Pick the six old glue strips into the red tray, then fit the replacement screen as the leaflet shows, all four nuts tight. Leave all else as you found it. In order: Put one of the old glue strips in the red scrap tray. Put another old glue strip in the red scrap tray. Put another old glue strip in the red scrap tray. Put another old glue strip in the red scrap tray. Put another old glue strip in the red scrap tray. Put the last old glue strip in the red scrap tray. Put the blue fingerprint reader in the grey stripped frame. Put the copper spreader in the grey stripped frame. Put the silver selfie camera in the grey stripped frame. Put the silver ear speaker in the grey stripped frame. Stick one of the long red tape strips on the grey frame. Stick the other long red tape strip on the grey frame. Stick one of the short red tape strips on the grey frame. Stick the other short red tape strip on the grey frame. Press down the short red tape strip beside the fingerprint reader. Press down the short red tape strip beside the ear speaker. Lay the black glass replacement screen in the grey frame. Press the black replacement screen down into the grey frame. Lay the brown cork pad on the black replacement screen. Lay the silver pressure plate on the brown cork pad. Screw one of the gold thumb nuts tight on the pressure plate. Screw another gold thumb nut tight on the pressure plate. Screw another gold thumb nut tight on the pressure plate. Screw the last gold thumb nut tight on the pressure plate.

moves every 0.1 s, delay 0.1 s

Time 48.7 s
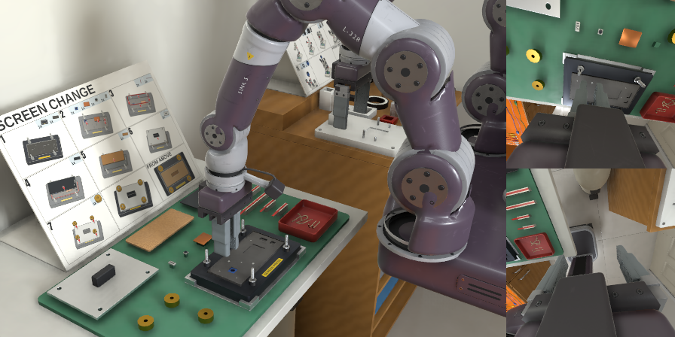C528 R553631548500600500555500584094e595527520 L487659465500600499553501585017e520541450

L478501542
L482505535
L487510526
L492512516
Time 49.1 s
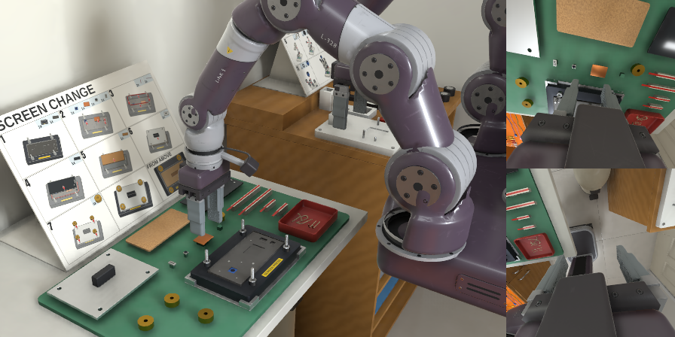C528 R553631548500600500554500584094e595527520 L477660483500600498553501585045e515548460

L497511506
L500508501
hold
hold
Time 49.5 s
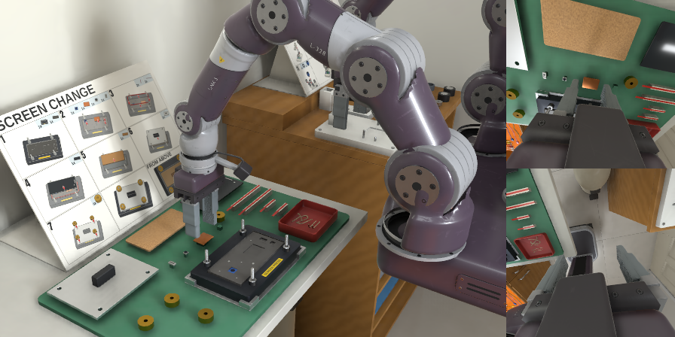C528 R553631548500600500555500584094e595527520 L475665487500600499553501585045e512553463

hold
hold
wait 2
L501505500501500500497
L501511500
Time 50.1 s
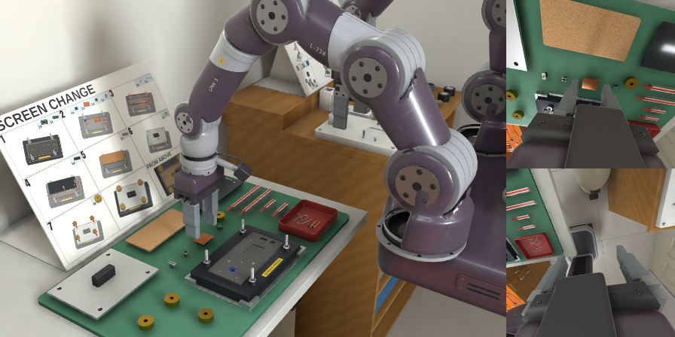C528 R553631548500600500555500584094e595527520 L475665487500600499553501585045e512553463

L501511500500499500500
L501508500
L501505500
hold
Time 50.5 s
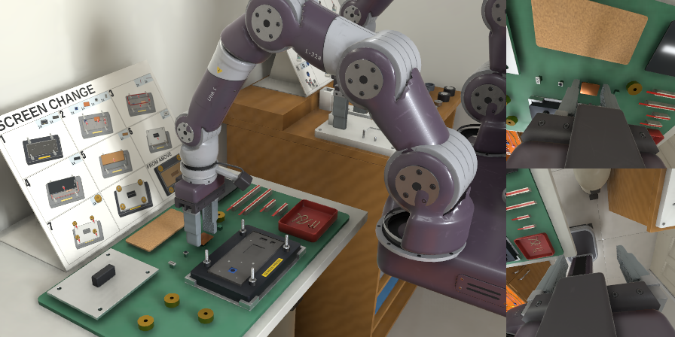C528 R553631548500600500555500584094e595527520 L475670487500600500552500585042e511556464

hold
L501499499500500500490
hold
hold
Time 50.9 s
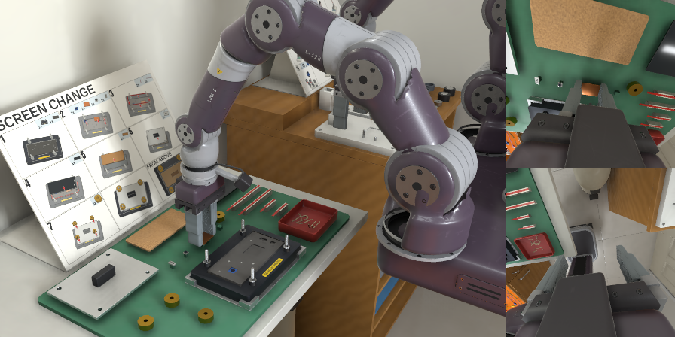C528 R553631548500600500555500584094e595527520 L475670487500600500552500585034e510556464

hold
L501499500500500500497
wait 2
L500492499
L501483499
L506472496
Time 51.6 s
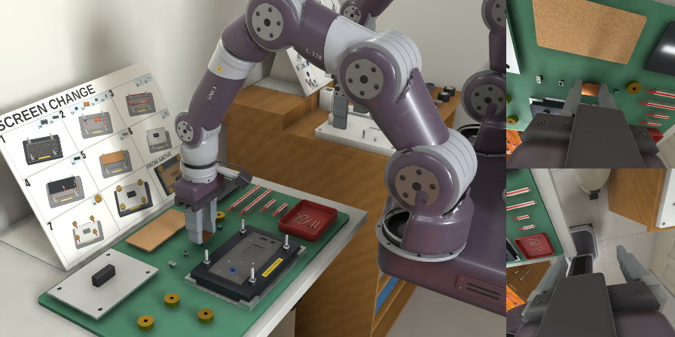C528 R553631548500600500555500584094e595527520 L475668487500600500552500585033e511555464

L513465492
L527472483
L539485475500501500500
L543497473
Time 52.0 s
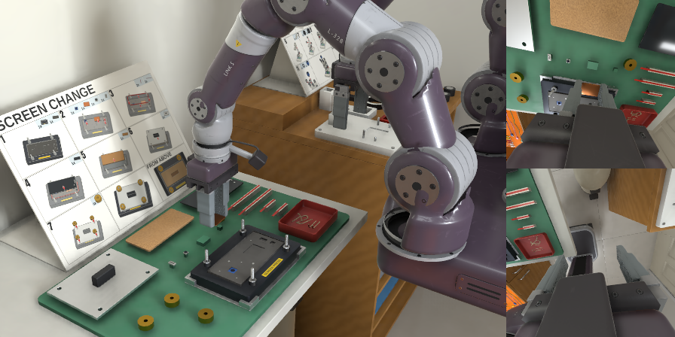C528 R553631548500600500555500584094e595527520 L484656482499600500553500585033e519545459

L541505475
L530514481
L518520489
L508518495
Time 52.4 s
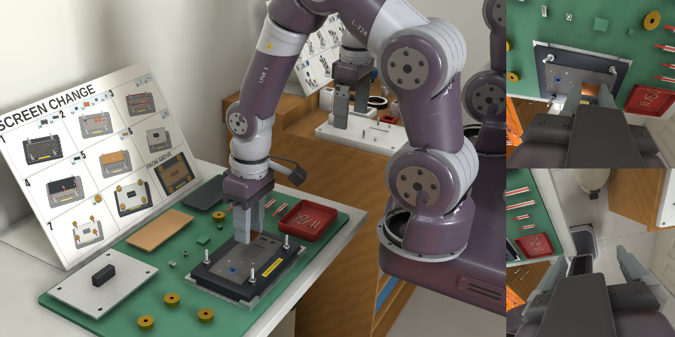C528 R553631548500600500555500584094e595527521 L498660473499600500553500585033e526540454

L504512498
L501505499
L501501499
hold
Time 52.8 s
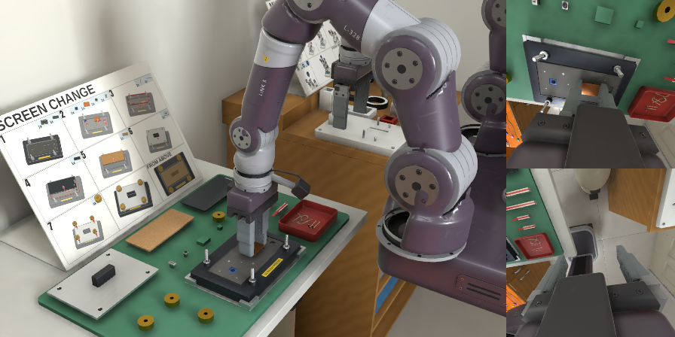C528 R553631548500600500555500584094e595527521 L500664472500600500553500585033e524543456

hold
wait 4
L501500500
L501501500
L500501500
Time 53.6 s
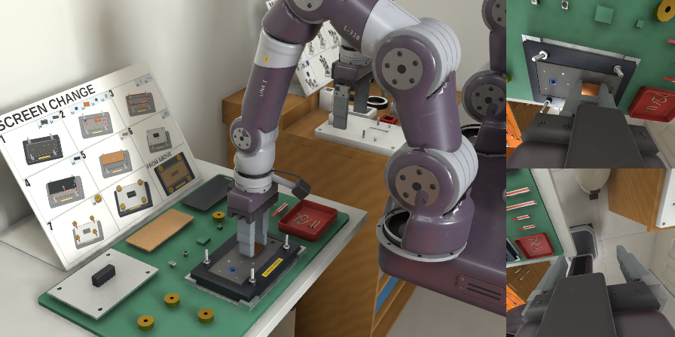C528 R553631548500600500555500584094e595527520 L500665472500600500553500585033e524543456

L500501499
hold
L501500500
L501501500
hold
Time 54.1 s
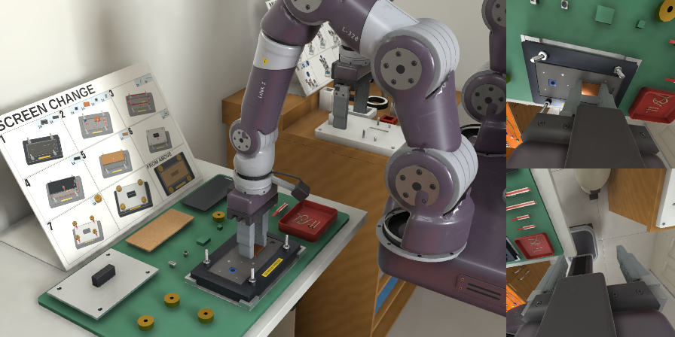C528 R553631548500600500555500584094e595527520 L500665472500600500553500585033e523544456

L501499499
hold
hold
hold
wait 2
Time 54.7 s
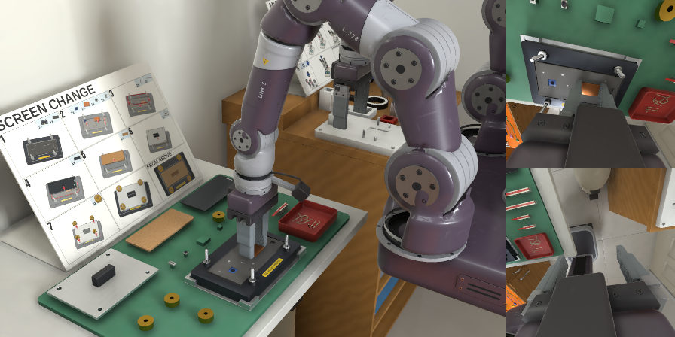C528 R553631548500600500555500584094e595527520 L500665472500600500553500585033e523544456

L500499500500500500504
hold
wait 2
L500498499
L497496499500498500500
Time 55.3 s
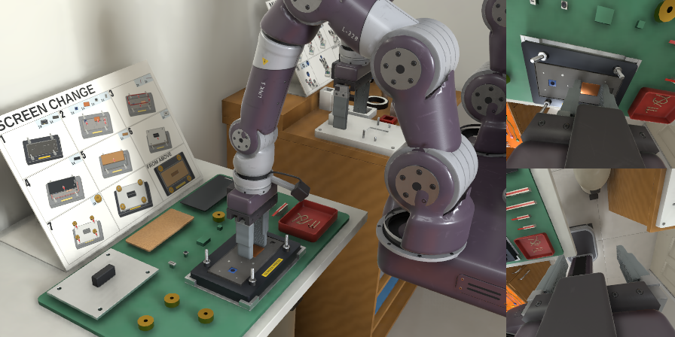C528 R553631548500600500555500584094e595527520 L499665472500600500553500585037e523544456

L492494500500492500500
L484495501500482500500
L479497500500473500481
L477499500500466500500
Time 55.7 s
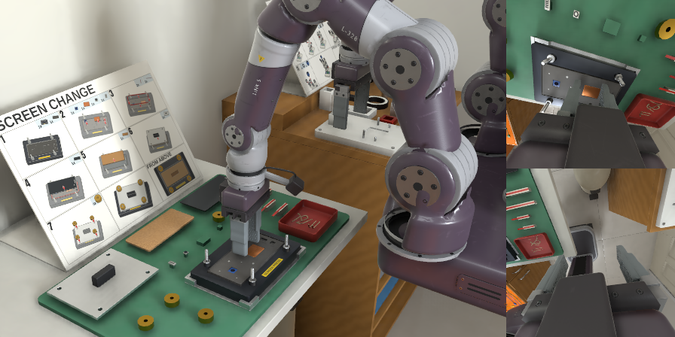C528 R553631548500600500555500584094e595527520 L495664472500600500541500591037e522543456

L477499501500462501500
L477499501500461501500
L478499500500461501500
L479499500500461501500
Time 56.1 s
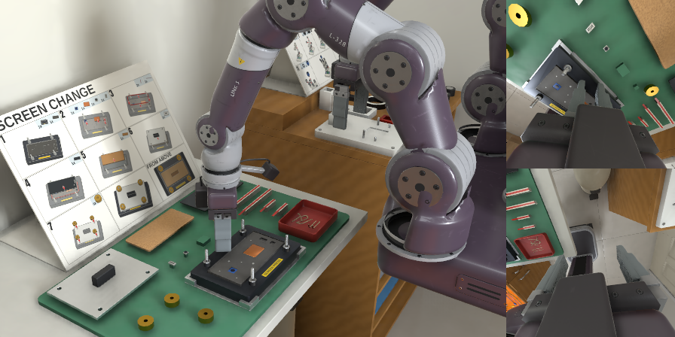C528 R553631548500600500555500584094e595527520 L485664473501600499485501599018e517546455

L478499501500462501500
L478499500500465501500
L480499500500470501500
L482500501500476501500
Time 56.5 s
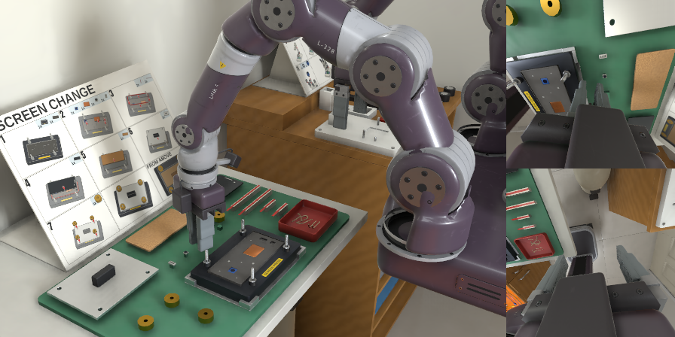C528 R553631548500600500555500584094e595527520 L475664473501600499433501575018e512550455

L485501500500483501500
L490502500500491501500
L495502500501497501500
L499501500
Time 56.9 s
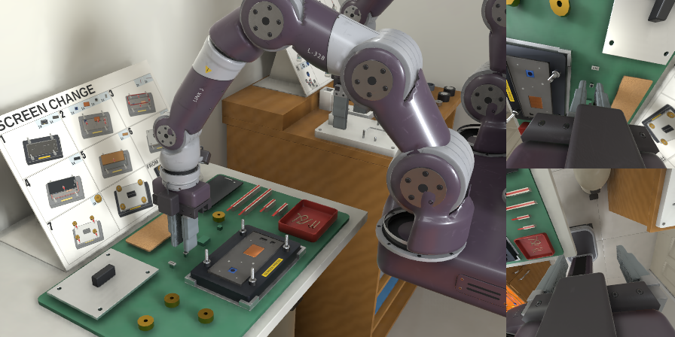C528 R553631548500600500555500584094e595527520 L468664473500600499416501554018e508553455

L500499500500500500500
hold
hold
hold
